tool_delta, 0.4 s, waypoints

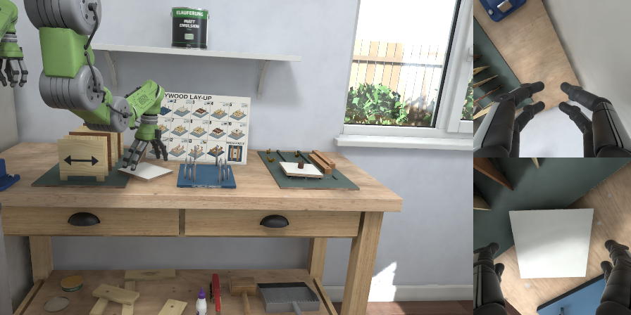R -303 399 1286, -7 100 0, 47 3 88, 126, tips 18 -87 139, 18 87 139, -18 87 139, -18 -87 139. L -849 157 1444, 1 100 0, -92 1 40, 24, tips 18 20 146, 18 -20 146, -18 -19 146, -18 19 146. Base. Camera 1323, 2 27 96, 100 -6 0

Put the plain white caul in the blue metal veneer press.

R501500528500500500499t500500500i500500500m500500500r500501500 L500500500500500500501t500500500i500500500m500500500r500500500 B500500500
